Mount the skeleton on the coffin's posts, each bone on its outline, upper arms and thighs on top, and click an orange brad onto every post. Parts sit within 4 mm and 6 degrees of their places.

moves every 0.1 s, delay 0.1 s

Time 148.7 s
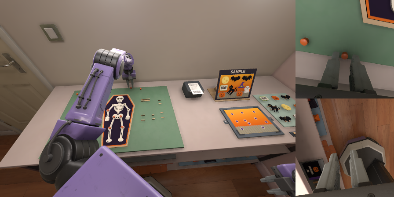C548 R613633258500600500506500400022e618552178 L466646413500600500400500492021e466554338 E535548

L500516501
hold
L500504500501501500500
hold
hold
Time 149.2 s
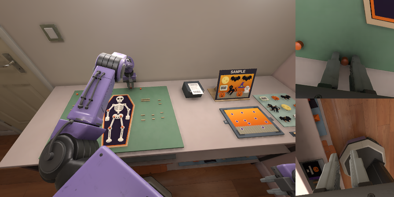C548 R613633258500600500506500400022e619552178 L466652414500600500400500492021e466558339 E535548

hold
L500502499500500500478
hold
hold
hold
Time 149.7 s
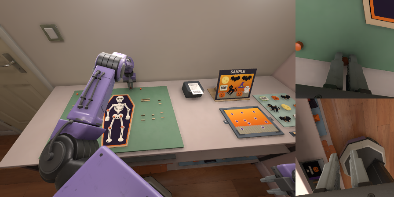C548 R613633258500600500506500400022e618552178 L466652414500600501400500493012e466557339 E535548

L500499500
L500488500
L499475499500501500500
L496469491500510500500e499471490
L491474479499522500500e496465487
L484484466499535500500e491458482
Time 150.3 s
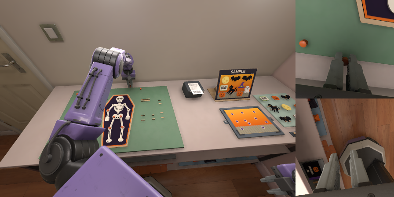C548 R613633258500600500506500400022e618552178 L466644412500600501400500499012e465552337 E535548

L479492456499543500500
L476498450500547500500
L475502448500548500500
L478507454499544500500
L483511462499538500500
